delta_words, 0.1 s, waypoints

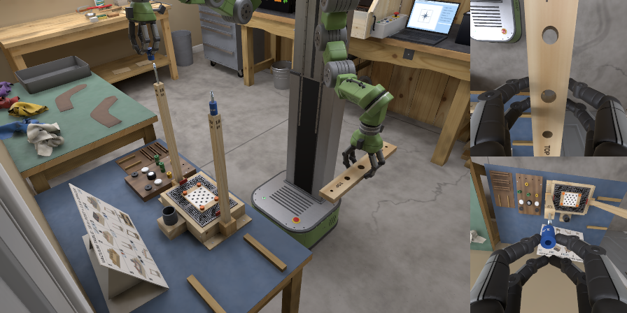R -324 349 1089, -10 99 -12, 75 0 -66, 17, tips 19 -16 147, 18 16 147, -18 7 144, -18 -7 144. L 377 710 854, 0 100 0, 66 0 -75, 47, tips 18 32 146, 18 -32 146, -18 -32 146, -18 32 146. Base. Camera 1663, -4 60 80, 100 6 0

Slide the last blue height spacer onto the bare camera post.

R right 1 up 1 tipaway 0 close 15t500505499i500492497m500501500r500497501 L right 1 up 1 cw 1 close 15t500474492i502537485m502536487r502464487 B499500500
